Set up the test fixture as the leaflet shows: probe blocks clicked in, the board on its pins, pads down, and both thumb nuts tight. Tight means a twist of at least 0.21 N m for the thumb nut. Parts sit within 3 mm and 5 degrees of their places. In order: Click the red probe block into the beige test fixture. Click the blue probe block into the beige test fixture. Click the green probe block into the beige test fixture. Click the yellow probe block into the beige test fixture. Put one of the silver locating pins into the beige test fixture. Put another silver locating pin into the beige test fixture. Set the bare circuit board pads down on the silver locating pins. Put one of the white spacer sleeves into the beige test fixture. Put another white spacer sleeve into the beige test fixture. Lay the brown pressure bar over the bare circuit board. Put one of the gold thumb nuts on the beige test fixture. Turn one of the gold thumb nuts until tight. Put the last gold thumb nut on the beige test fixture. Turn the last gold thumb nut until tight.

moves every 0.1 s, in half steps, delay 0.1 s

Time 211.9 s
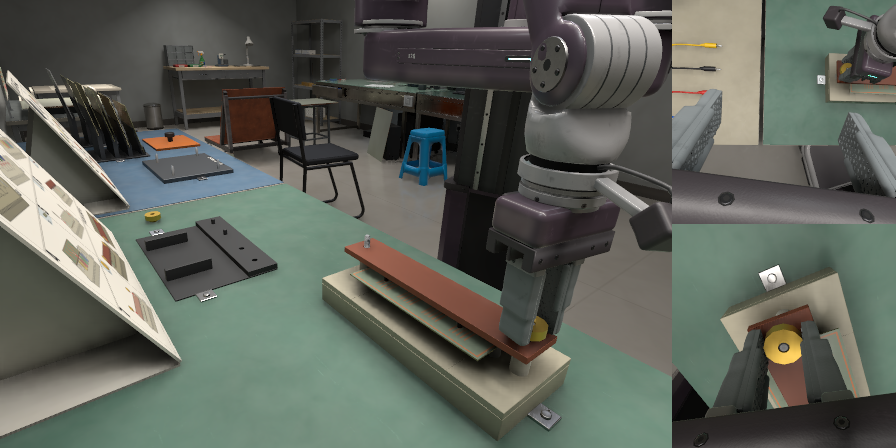C523 R548561332500600499409500459029e540452380 L599497318449582474453500588094e610396375

R498498504500476500512
R498498504500452500500
R498498502500424500500
R500498502500402500500
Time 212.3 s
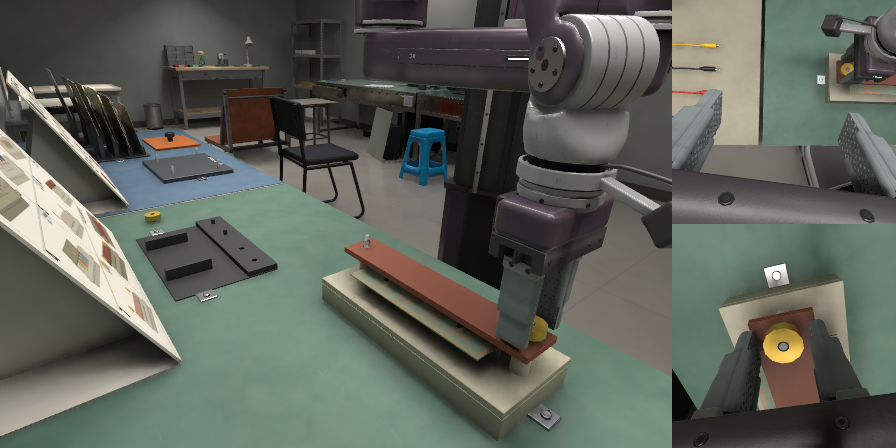C523 R547561332501600500433500425041e540453379 L599497318449582474453500588094e610396375

R500498502500394502500
R500498502498394500500
R500498502498394500500
R500498502500394500500
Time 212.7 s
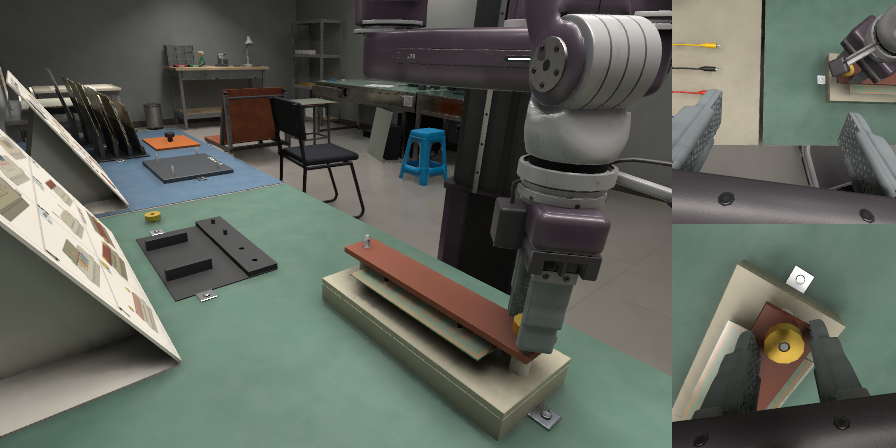C523 R547561332500600499507499400041e540453379 L599497318449582474453500588094e610396375

R500498504500394500500
R500498504500394500500
R500498502498394500500
R500498502498394500500
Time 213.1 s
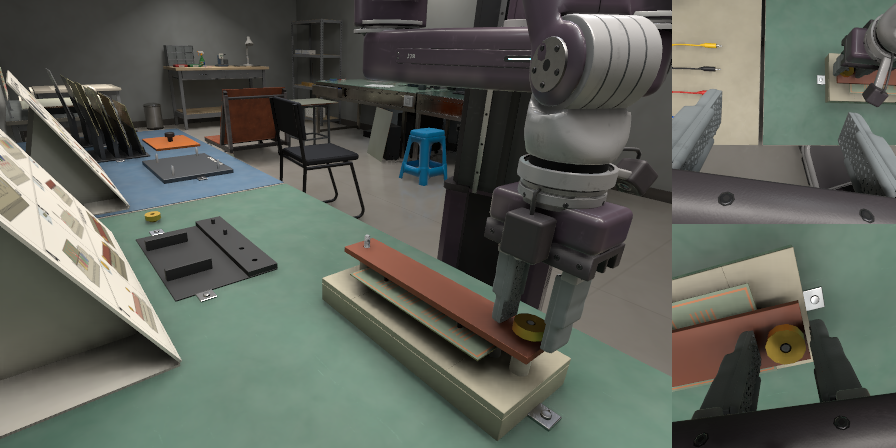C523 R548561332500600500569499427041e540453379 L599497318449582474453500588094e610396375

R498498502500394502500
R498498502500392502500
R500498502500392500500
R500498504500394500500
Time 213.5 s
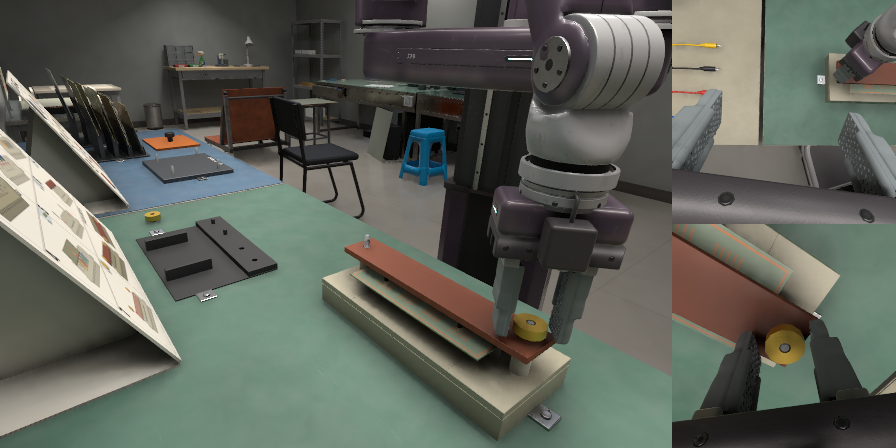C523 R548561332500600500600500499041e540453379 L599497318449582474453500588094e610396375

R498498504498396500500
R498498502498392500500
R500498502500392500500
R500498502500396502500
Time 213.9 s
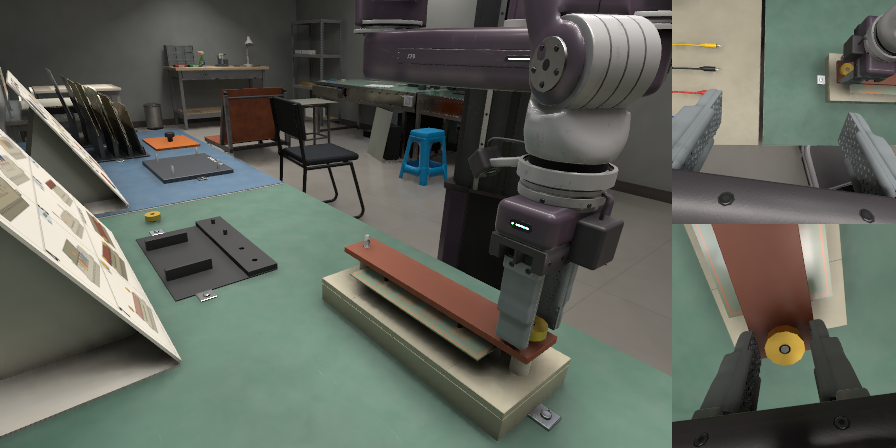C523 R548561332500600500571500570041e540453379 L599497318449582474453500588094e610396375

R500498502498394502500
R500498502498392500500
R500498504500394500500
R498498504500394500500
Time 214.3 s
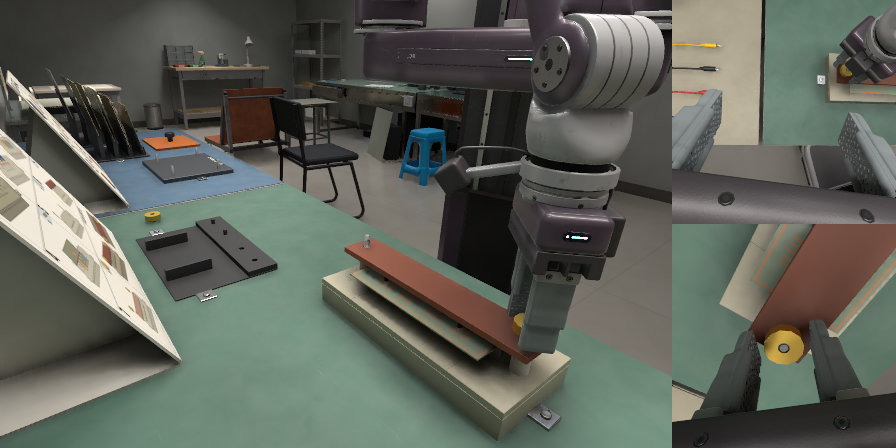C523 R548561332500600500490500599041e540453380 L599497318449582474453500588094e610396375

R498498502500394500500
R498498502498394500500
R500498502498394500500
R500498502498394500500
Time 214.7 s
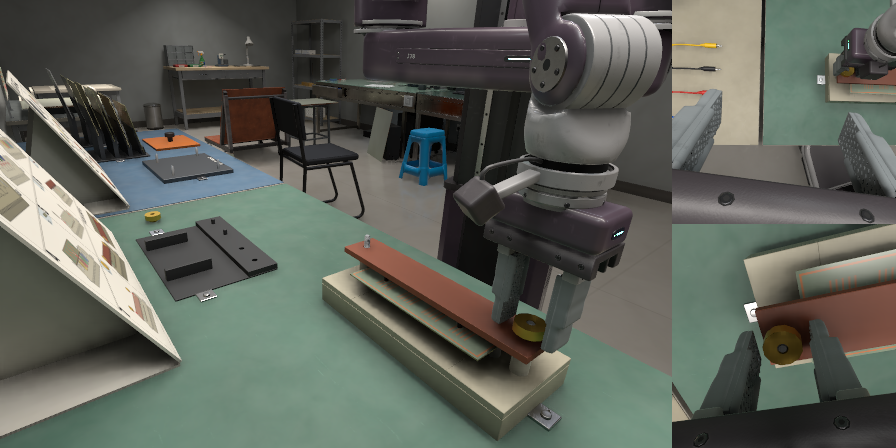C523 R548561332500600499422500563041e540453380 L599497318449582474453500588094e610396375

R500498502500394500500
R500498504500400500500
R500498502498438500500
R500498502498478500500
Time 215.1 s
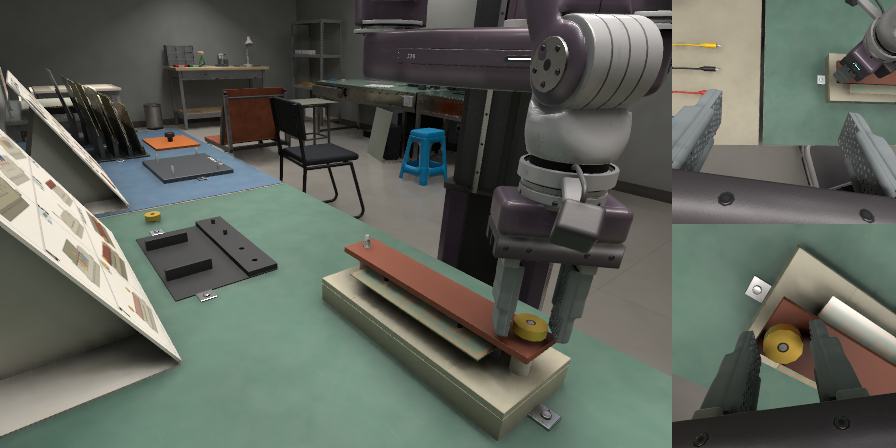C523 R548561332500600499401500512041e540453380 L599497318449582474453500588094e610396375

hold
R498498504500500500500
hold
R498498502500500500482
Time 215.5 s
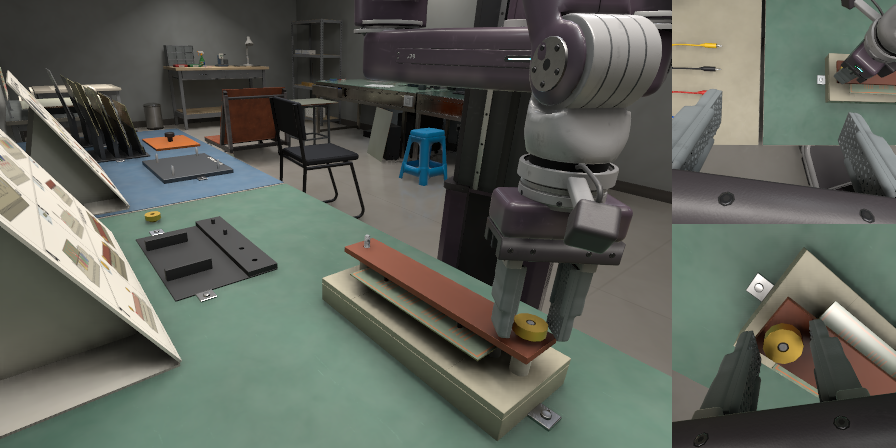C523 R547561332500600499400500510035e540453380 L599497318449582474453500588094e610396375

R500498502
hold
hold
R498498502500508500493
R498498502500546500504
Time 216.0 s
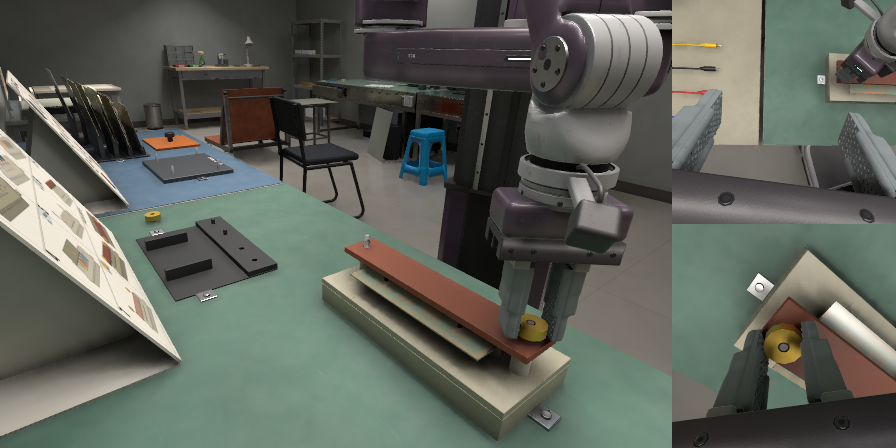C523 R548561332500600499401500512029e540453380 L599497318449582474453500588094e610396375

R498500502500586500500
R498500502500606500500
R498500502500612500500
R498500502500610500500
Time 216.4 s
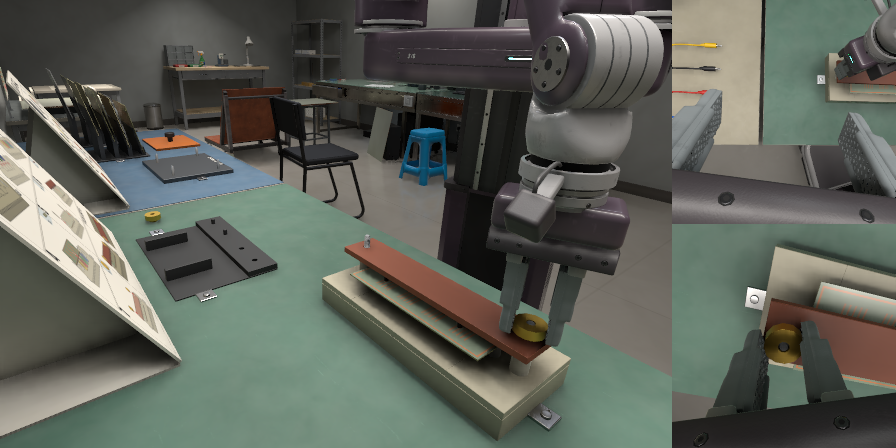C523 R548561332500600499425500567029e540453380 L599497318449582474453500588094e610396375

R498500502500612500500
R498500504502612498500
R498500504500612498500
R496500504500612500500
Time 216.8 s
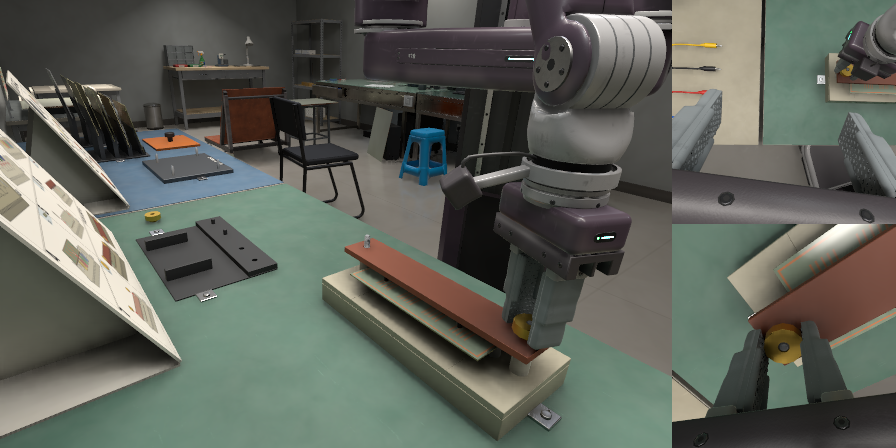C523 R548561332500600499510501600029e540453380 L599497318449582474453500588094e610396375

R496500504502608500500
R496500504502610500500
R498500504502610500500
R498500504502610498500
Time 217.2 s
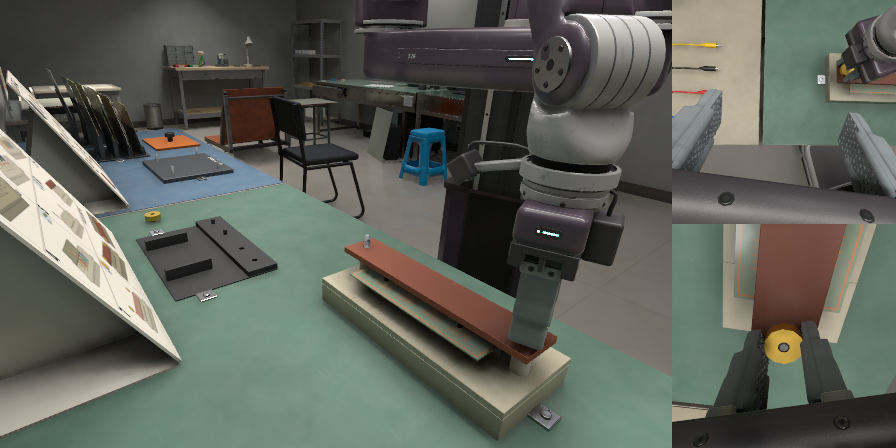C523 R548561332500600499572501569029e540453380 L599497318449582474453500588094e610396375

R498500504502612498500
R498500504500610498500
R498500504500610500500
R498498504502610498500
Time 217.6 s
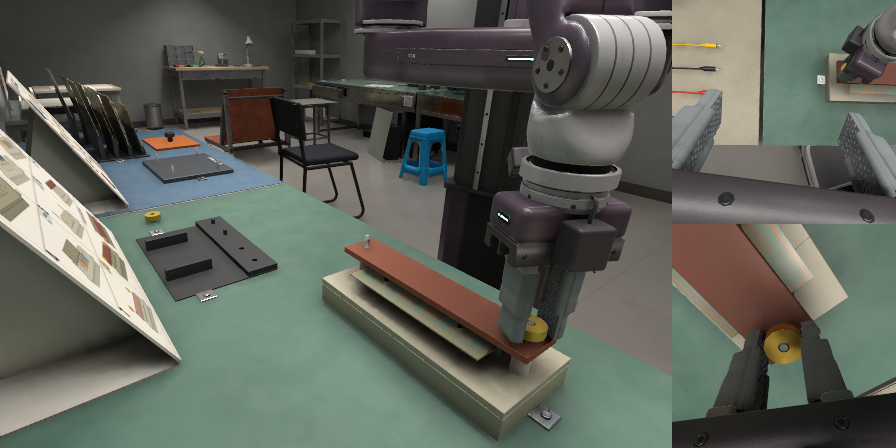C523 R548561332500600499599500484029e540453380 L599497318449582474453500588094e610396375

R498498504502610498500
R498498504500612498500
R498498504500612500500
R498498504500610500500
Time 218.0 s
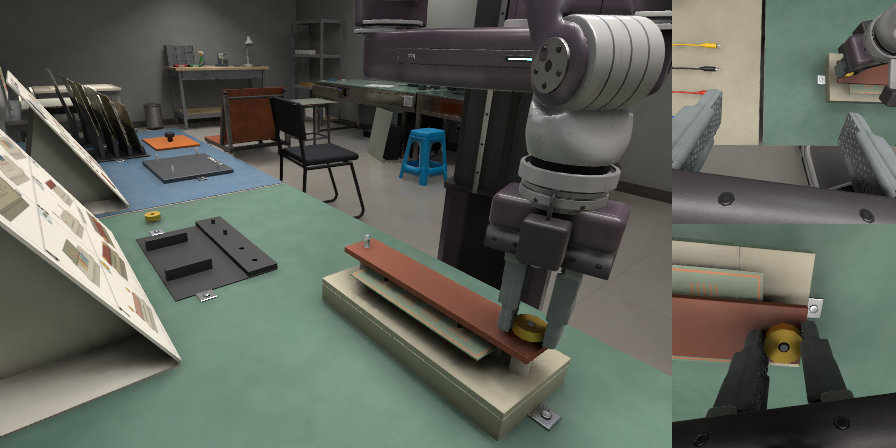C523 R548561332500600500564500423029e540453379 L599497318449582474453500588094e610396375

R498498504500610500500
R498498504500610500500
R500498504500612500500
R500500504500610500500
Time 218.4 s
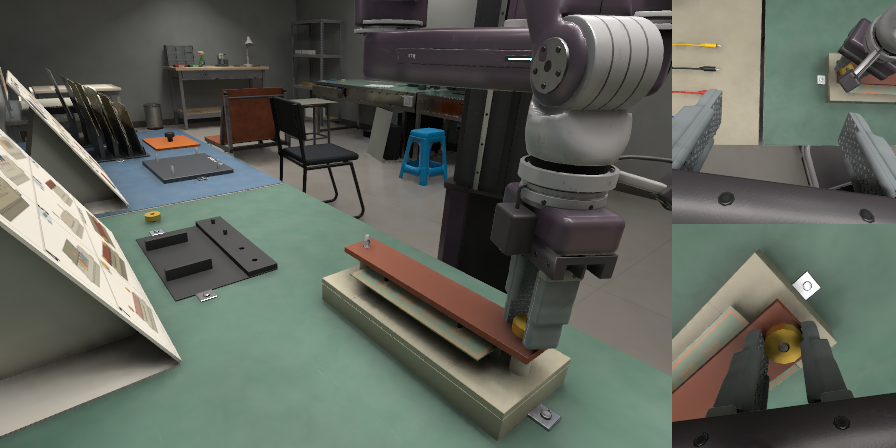C523 R548562332500600500487500401029e540453380 L599497318449582474453500588094e610396375

R500500504500606498500
R498498504500580498500
R498498504500552500500
R498498504502538500500
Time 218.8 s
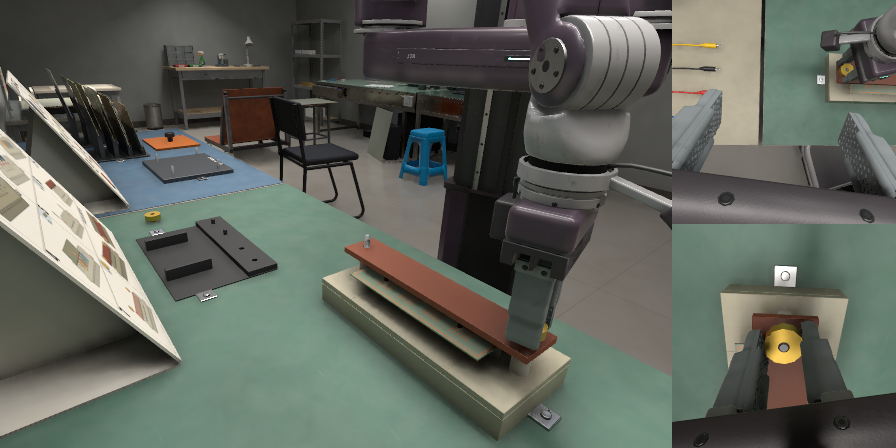C523 R548562332500600499425499433029e540453380 L599497318449582474453499588094e610396375

R498498502502536500500
R498498502500536500500
R498498502500534500500
R498498502500522500500
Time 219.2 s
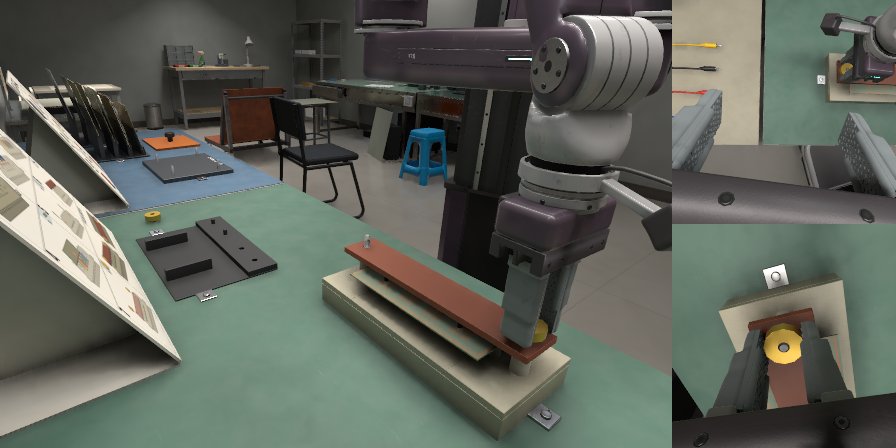C523 R548562332500600499410500455029e540453380 L599497318449582474453500588094e610396375

hold
hold
R498498502500476500512
R498498502500452500500
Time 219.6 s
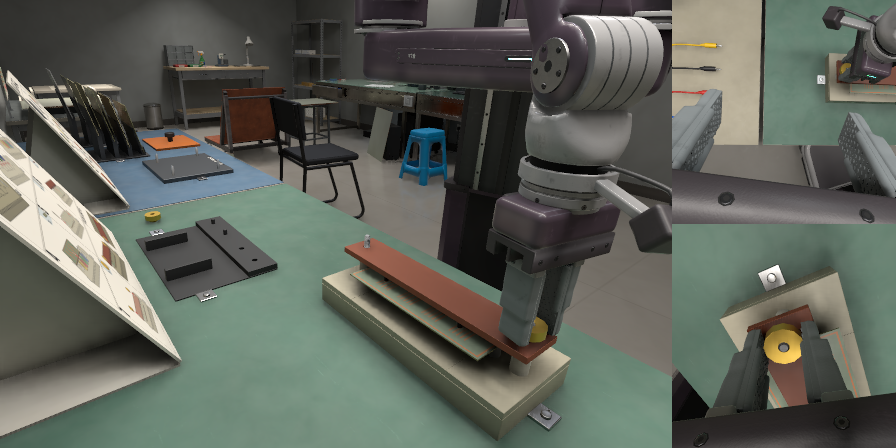C523 R548562332500600499410500457029e540453380 L599497318449582474453500588094e610396375

R500498502500424500500
R500498502500404500500
R500498502498394500500
R500498502498394500500
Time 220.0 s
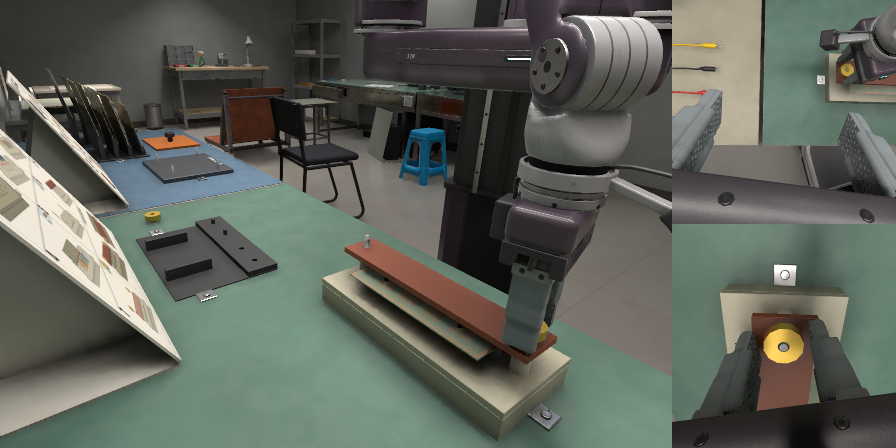C523 R547562332500600500458500409041e540453380 L599497318449582474453500588094e610396375

R500498504500394500500
R500498504500394500500
R498498502500392500500
R498498502500394500500
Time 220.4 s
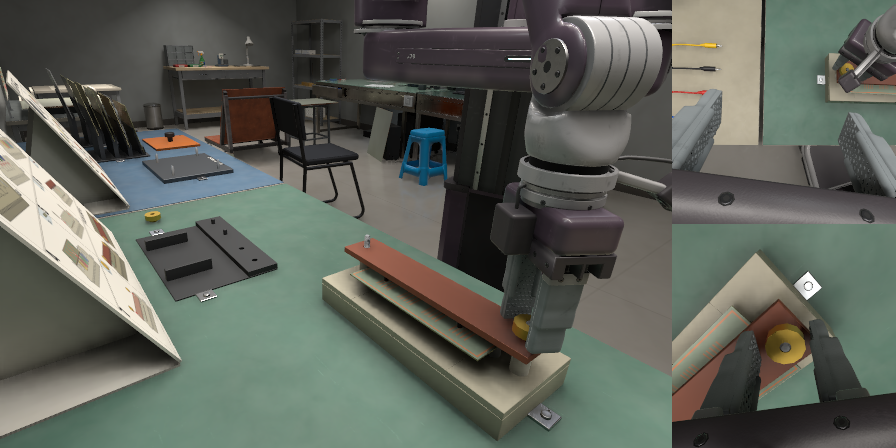C523 R548562332500600500536500407041e540453380 L599497318449582474453500588094e610396375

R500498502500394500500
R500498502498394500500
R500498502498392500500
R500498502500394500500
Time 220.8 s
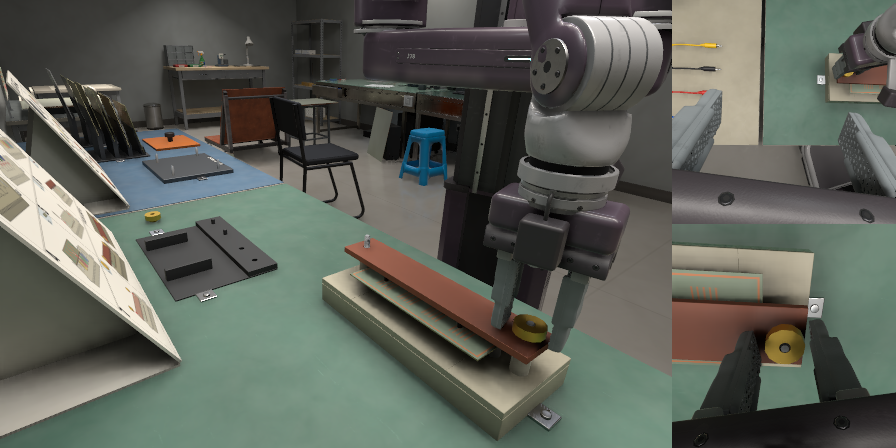C523 R548562332500600500587500452041e540453380 L599497318449582474453500588094e610396375

R498498504500394502500
R498498504498394500500
R500498502498394500500
R500498502500394500500
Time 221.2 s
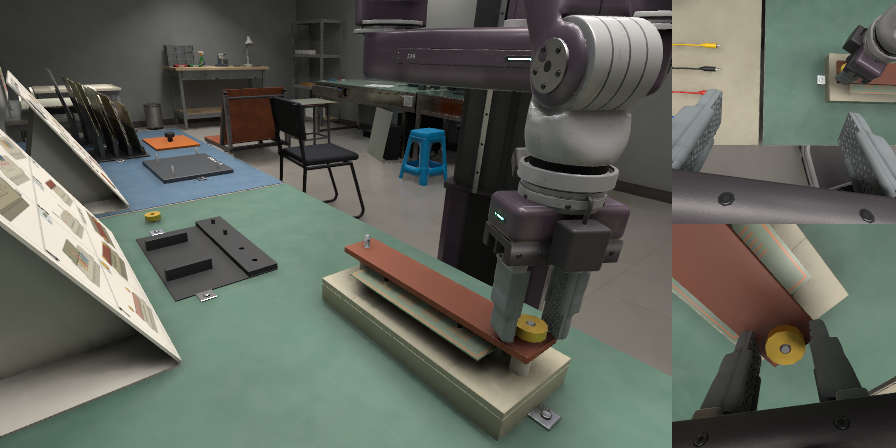C523 R548562332500600499596500528041e540453380 L599497318449582474453500588094e610396375

R500498504500394502500
R498498502498394502500
R500498502498392500500
R500498502500392500500
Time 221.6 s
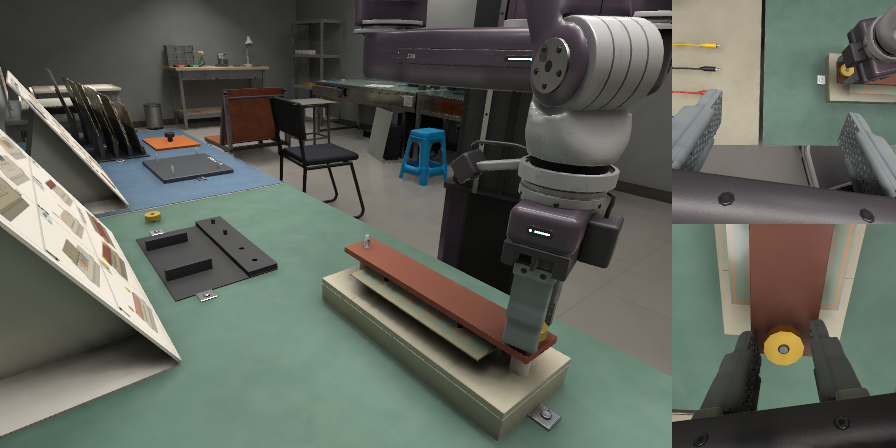C523 R548562332500600499538501592041e540453380 L599497318449582474453500588094e610396375

R498498504500394500500
R498498502500396500500
R500498502498394500500
R500500502498394500500
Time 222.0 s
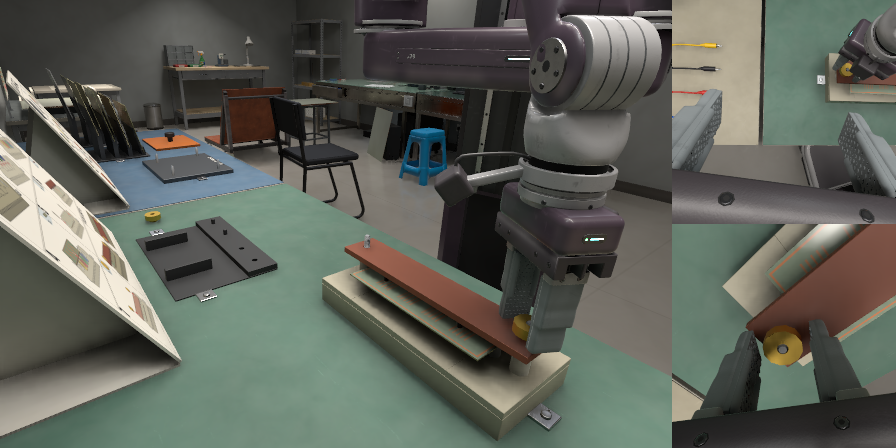C523 R547562332500600500461500592041e540453380 L599497318449582474453500588094e610396375

R500498502498394502500
R500498504498392502500
R500498504500394500500
R498498502500402500500
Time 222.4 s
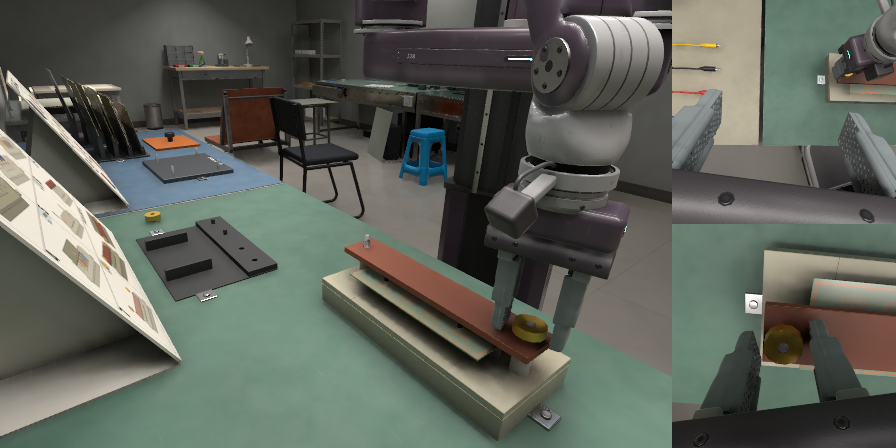C523 R548562332500600500407500537041e540453380 L599497318449582474453500588094e610396375

R498498502500438500500
R500498502500478500500
hold
hold
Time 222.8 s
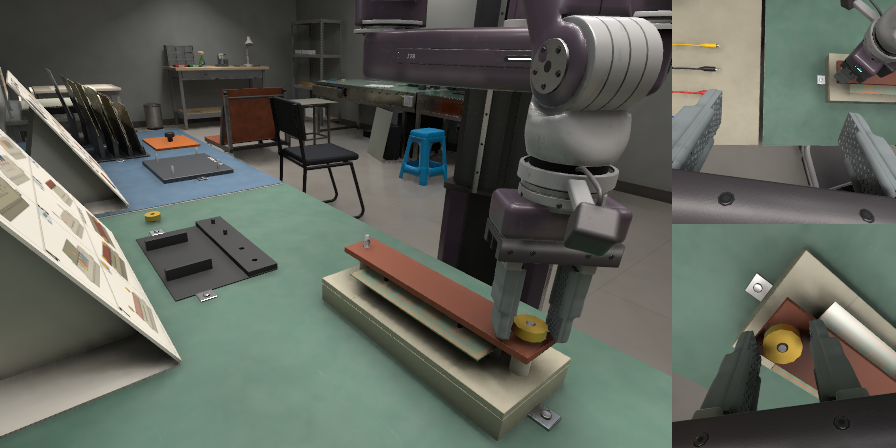C523 R548562332500600500400500509041e540453380 L599497318449582474453500588094e610396375

R500498502498500500479
hold
R498498504
R498498504
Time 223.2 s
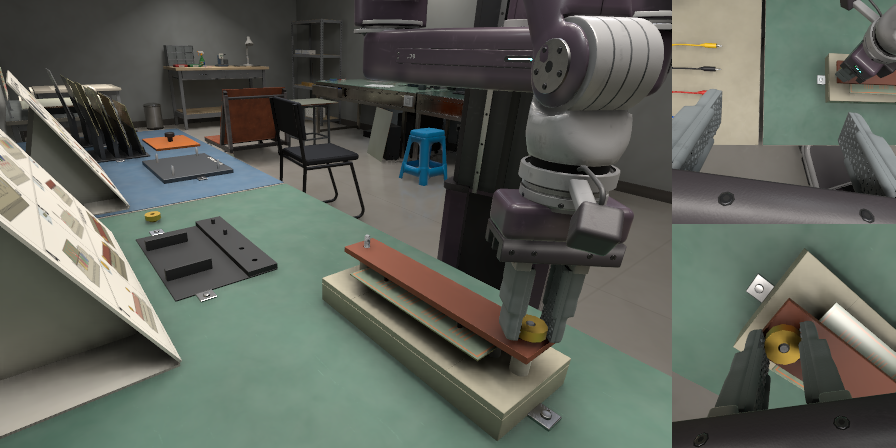C523 R548562332500600499400500509027e540453380 L599497318449582474453500588094e610396375

R498498504500508500500
R498498504500542500492
R498498504500580498500
R498498504500598498500
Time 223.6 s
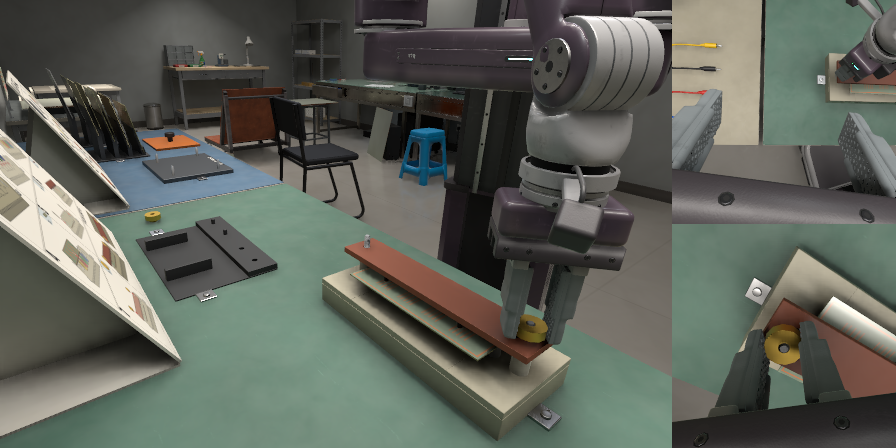C523 R548562332500600499408500539027e540453380 L599497318449582474453500588094e610396375

R498498504500602498500
R498498504500602498500
R498498504500596498500
R498498504500572498500
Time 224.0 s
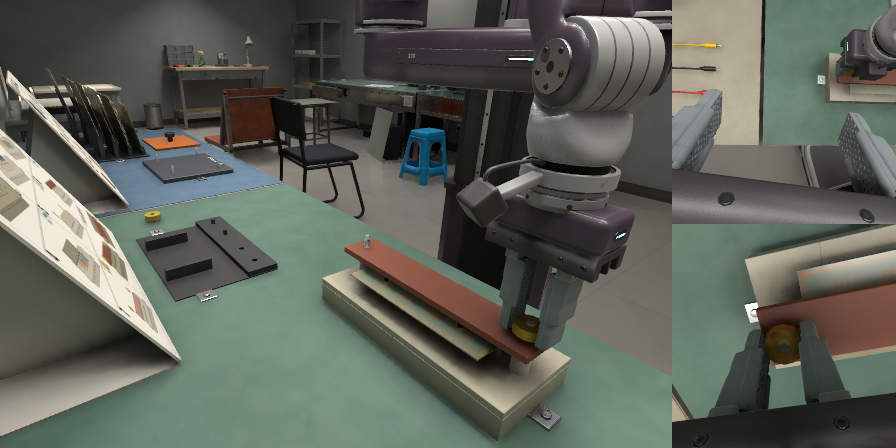C523 R548562332499600499458500591027e540453380 L599497318449582474453500588094e610396375

R498498504500548498500
R498498504500538500500
R498498504500534500500
R498498504500534500500
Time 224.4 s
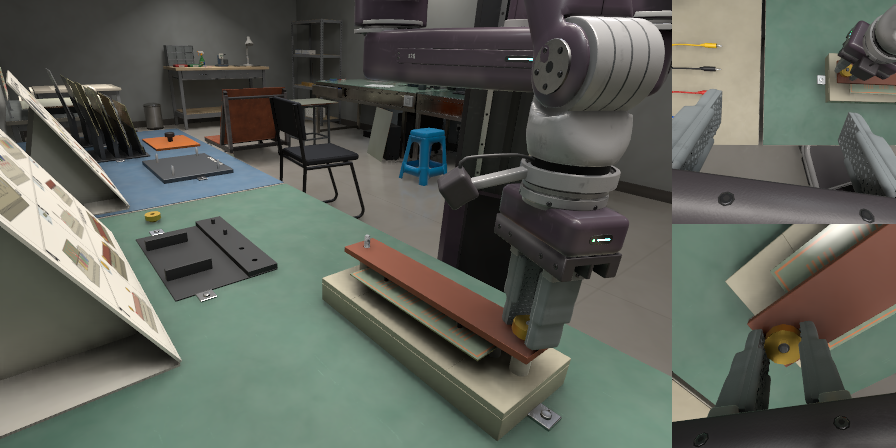C523 R548562332500600499489501599027e540453380 L599497318449582474453500588094e610396375

R498498504500538500500
R498498504500560500500
R498498504500586498500
R498498504500600498500
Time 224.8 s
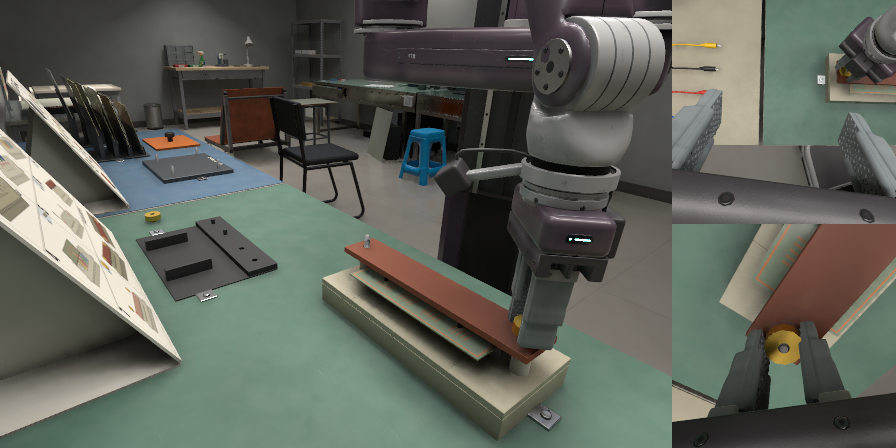C523 R548562332500600499534501594027e540453380 L599497318449582474453500588094e610396375

R498498504500600498500
R498498504502602498500
R498498504502598498500
R498498504502574498500
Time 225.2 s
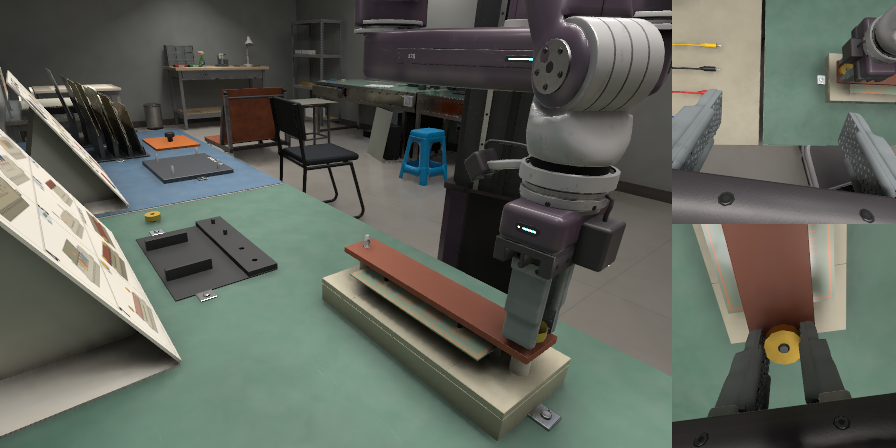C523 R548562332499600499588501547027e540453380 L599497318449582474453500588094e610396375

R498498504500548498500
R498498504500536498500
R498498504500534498500
R498498504502534498500
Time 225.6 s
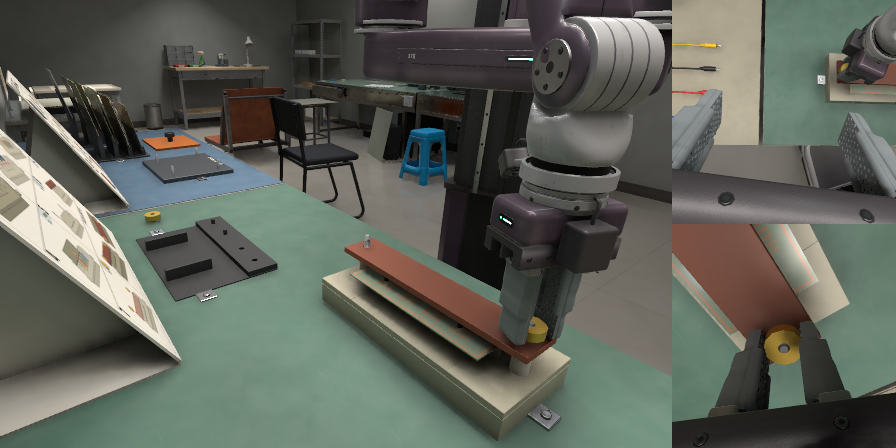C523 R548562332499600499598501517027e540453380 L599497318449582474453500588094e610396375

R498498504502538498500
R498498504500562498500
R498498504500586498500
R498498504500598498500
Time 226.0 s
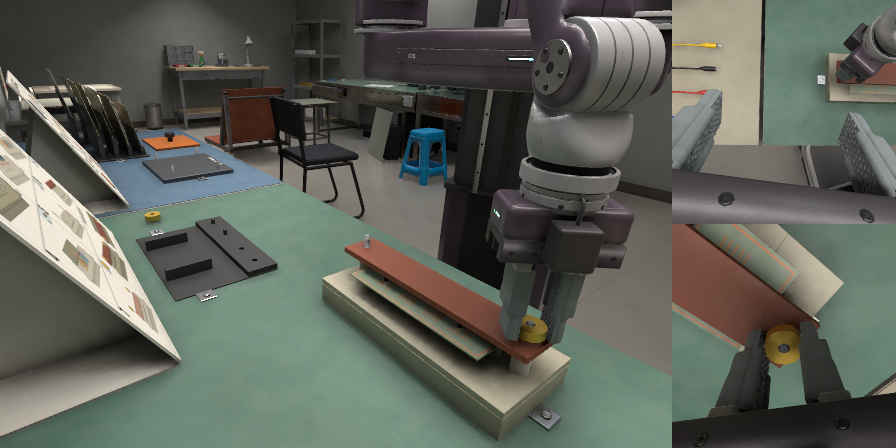C523 R548562332500600500596500472027e540453380 L599497318449582474453499588094e610396375

R498498504500600498500
R498498504500602498500
R498498504500598498500
R498498504500574498500
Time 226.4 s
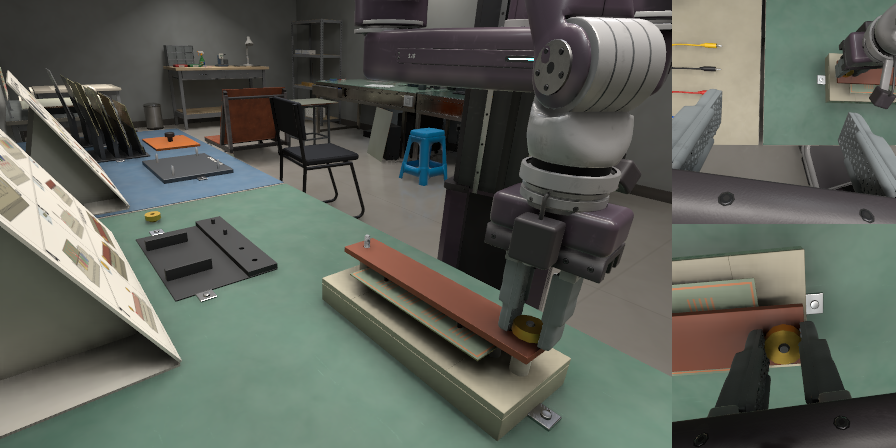C523 R548562332500600500546500411027e540453380 L599497318449582474453500588094e610396375

R498498504500550498500
R498498504500538498500
R498498504500536500500
R498498504500536500500
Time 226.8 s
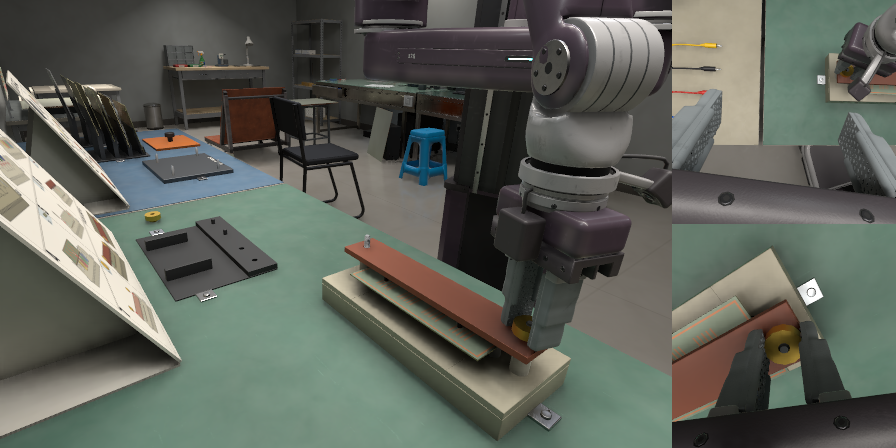C523 R548562332500600500519500402027e540453380 L599497318449582474453500588094e610396375

R498498504500536500500
R498498504500536500500
R498498504500536500500
R498498504500536500500
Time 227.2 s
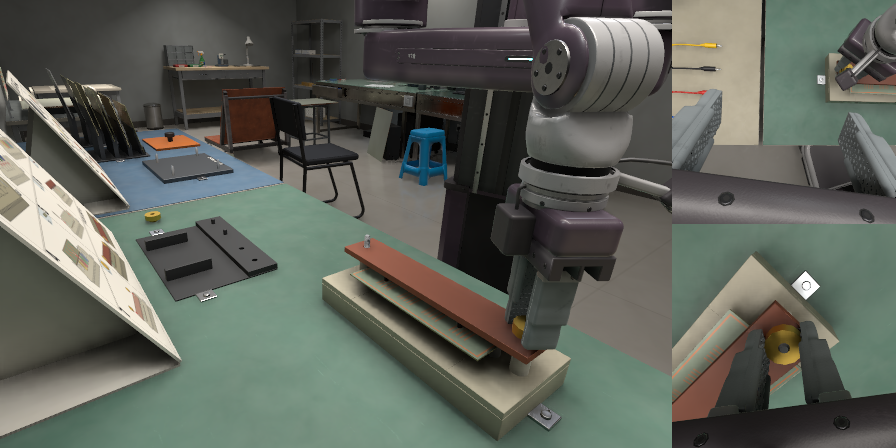C523 R548562332500600500495500400027e540453380 L599497318449582474453500588094e610396375

R498498504500534500500
R500498504500492500500
R500498504500478500500
hold
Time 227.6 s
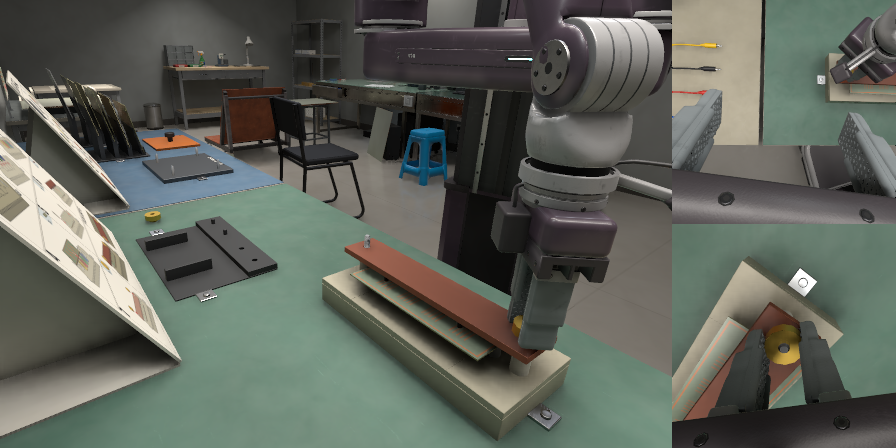C523 R548562332500600500491500400027e540453380 L599497318449582474453500588094e610396375

hold
hold
R498498504500504500500
R498498504500510500500
R498498502500514500500
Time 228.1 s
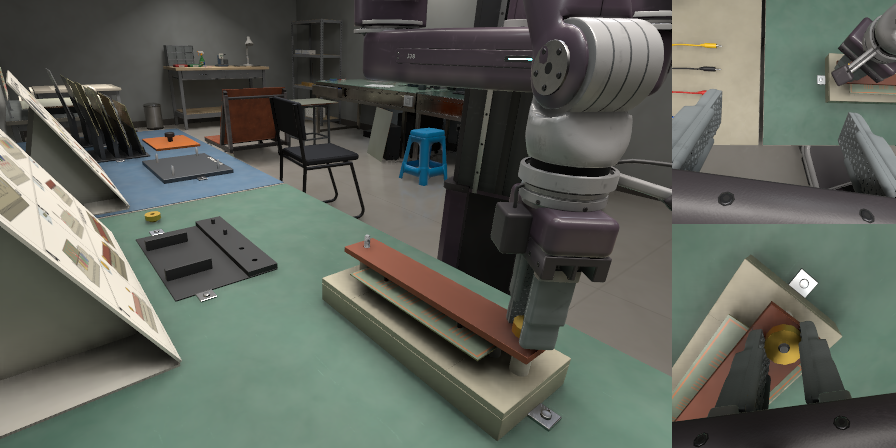C523 R548562332500600500490500400027e540453380 L599497318449582474453500588094e610396375

R500498502500516500500
hold
hold
hold
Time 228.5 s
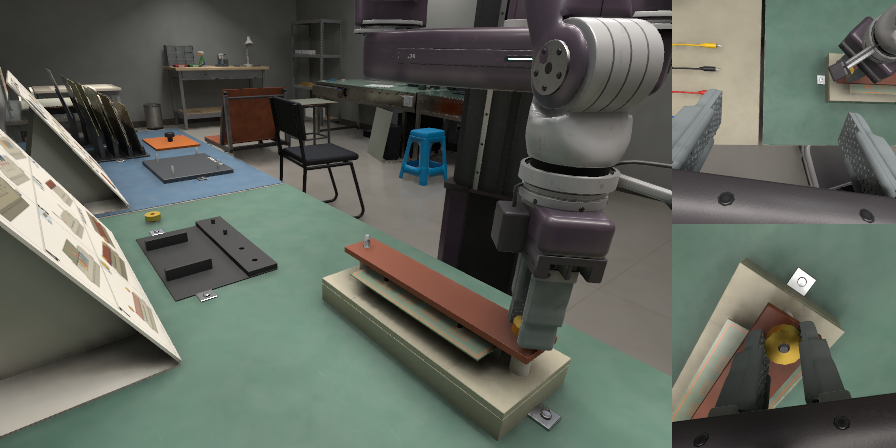C523 R548562332500600500483500401027e540454379 L599497318449582474453500588094e610396375

R500498504500502500529
hold
R498498502
hold
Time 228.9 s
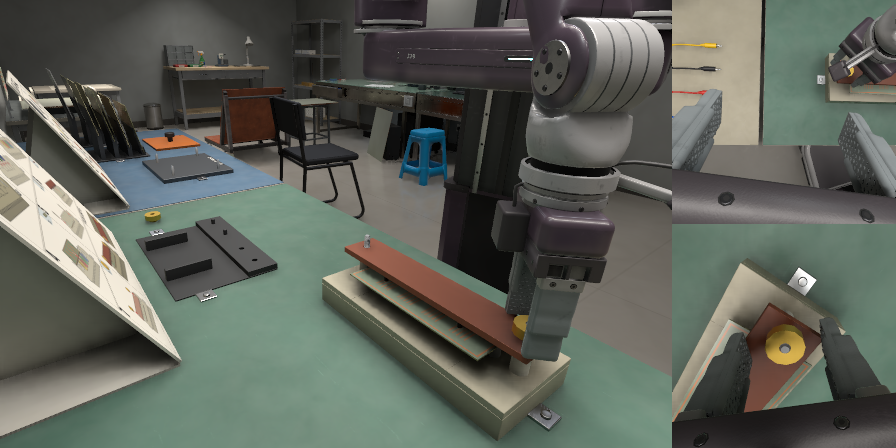C523 R548562332500600500482500402056e540454380 L599497318449582474453500588094e610396375

R498494502
R498480504
R493466511500498500500
R472470526500490500500
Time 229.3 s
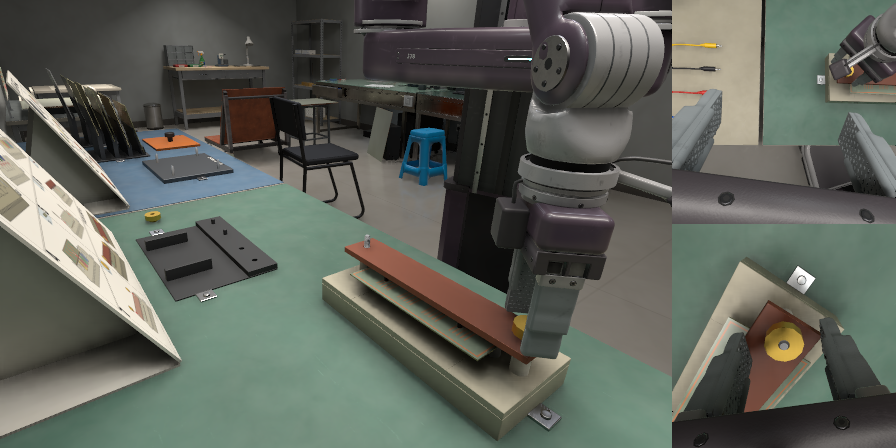C523 R547559332500600500482500402056e539450380 L599497318449582474453500588094e610396375

R449482544500480500500
R428492560500472500500
R417498569500470500500
R413502571500468500500
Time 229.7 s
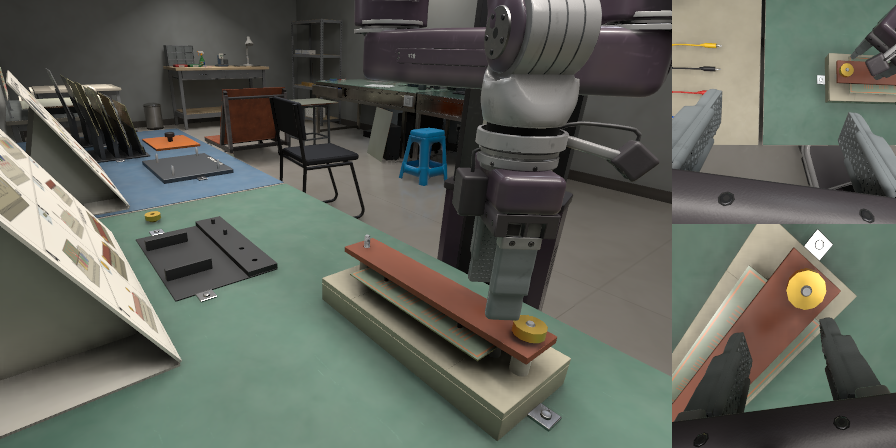C523 R536556342500600499498499400056e531441384 L599497318449582474453499588094e610396375

R413502573500466502500
R411502575502466502500
R411502573502466502500
R411504573502466502500
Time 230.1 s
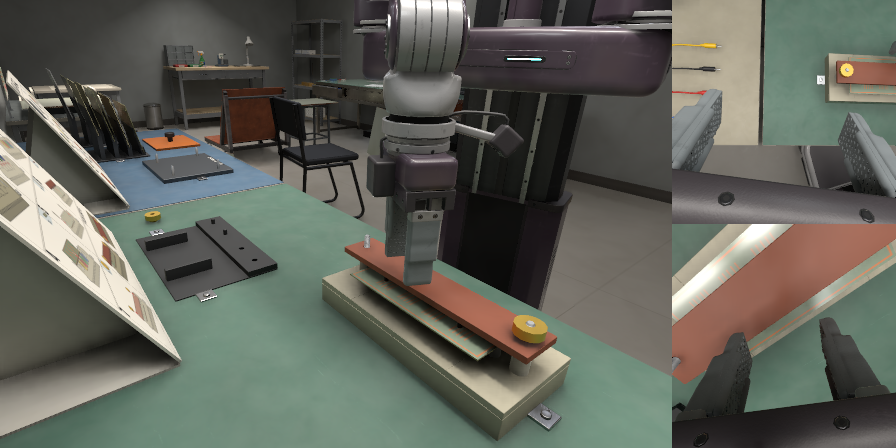C523 R517557357501600499523499403056e519436389 L599497318449582474453499588094e610396375

R411504573500466502500
R411504575500466502500
R411502573502466502500
R411502573502466502500
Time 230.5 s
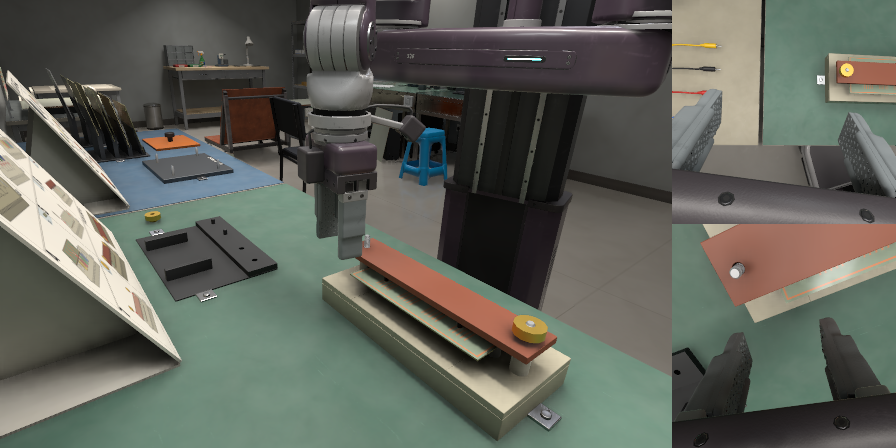C523 R499558373501600499547499412056e504433395 L599497318449582474453499588094e610396374

R411504573500466500500
R413504573500466500500
R411502573500466502500
R409502575502466502500
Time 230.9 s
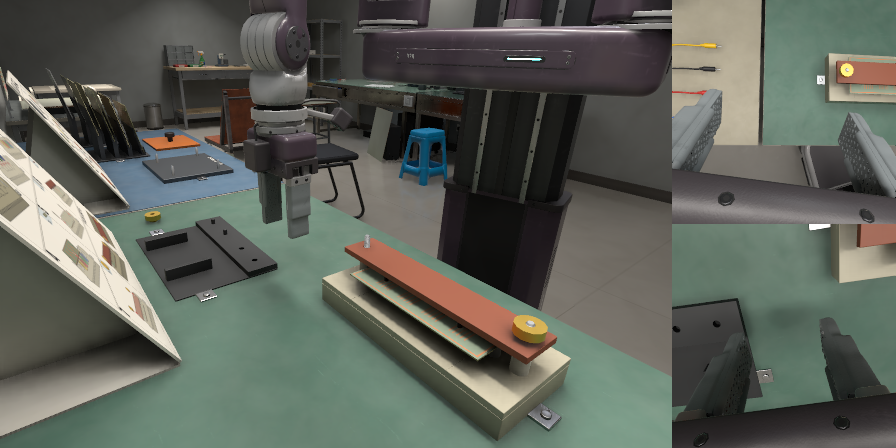C523 R478558390501600499570499429056e489433405 L599497318449582474453499588094e610396374

R409504573502466502500
R409504573500466502500
R411502573500466502500
R413502573502466502500
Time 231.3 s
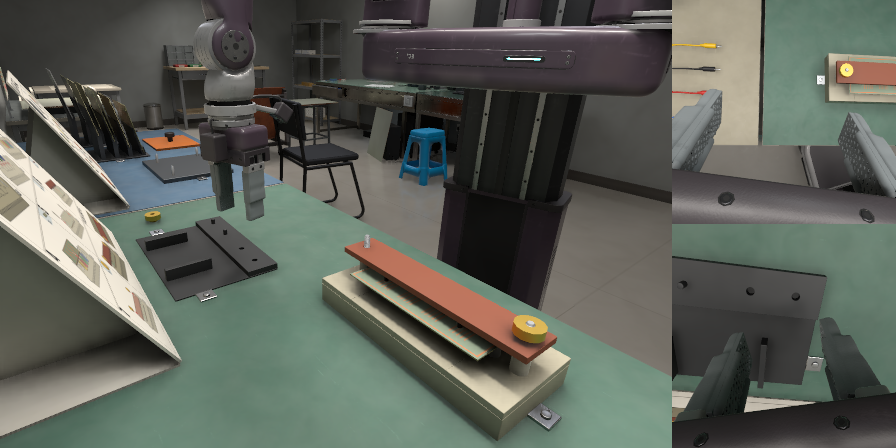C523 R459559406501600499586499448056e476435417 L598497318449582474453500588094e610396374

R411502573502466502500
R409504573500466502500
R411502571500468502500
R411502573502466502500
